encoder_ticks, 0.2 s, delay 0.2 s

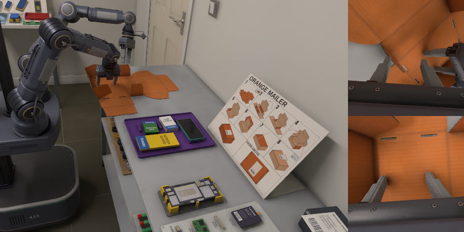R joints -23 28 3 99 5 53 -72, 421 20 798, -4 43 -90, 100 8 0, 76. L joints -3 39 16 58 -7 92 -19, 538 106 880, -15 -34 -93, -58 -73 36, 57. Torso joints 285. Base. Camera 229 -1300 1479, 35 76 -54, 93 -34 12
1785,2365,2083,3176,2108,2646,1232,76,2010,2495,2234,2705,1963,3098,1832,57,285,0,0,2048

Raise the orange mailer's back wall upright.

1787,2372,2082,3179,2106,2638,1230,76,1956,2531,2263,2641,1790,3207,1467,110,284,0,0,2048
